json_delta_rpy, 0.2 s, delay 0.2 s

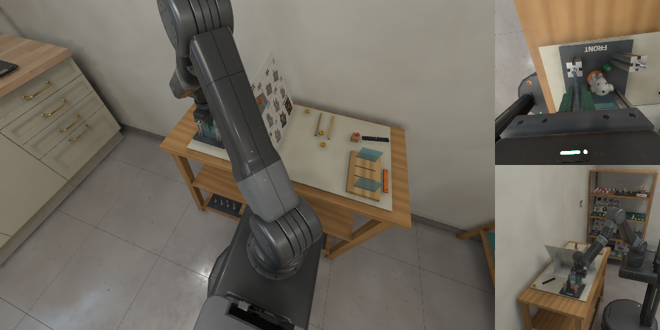R 436 405 87, 0 0 -100, 100 -2 0, 14. Base. Camera -102 28 728, 53 20 -82, 35 -94 0

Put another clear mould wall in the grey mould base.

{"arm": {"position": {"x": -0.2, "y": -2.0, "z": 40.6}}}
